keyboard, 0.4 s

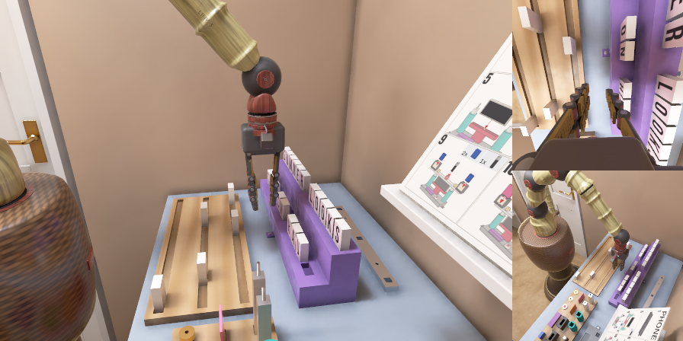R 11 344 669, 0 100 0, 99 0 13, 31. Base. Camera 1303, -1 38 93, 100 2 0

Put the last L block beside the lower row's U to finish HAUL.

> a55 f25 w60
